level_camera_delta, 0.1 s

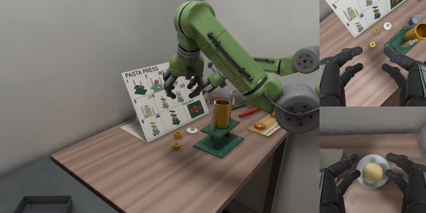R 229 454 1304, -53 71 47, 66 0 75, 51, tips 19 -34 147, 18 33 146, -18 34 146, -18 -33 147. L 67 262 753, -5 86 51, 100 0 9, 38, tips 18 27 147, 18 -27 146, -18 -27 146, -18 27 146. Base. Camera 522, 0 39 92, 100 0 0

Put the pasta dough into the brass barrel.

R500500500500500500494t500504500i500496500m500496500r500504500 L500500500500500500501i500500500m500500500r500500500 B500500500
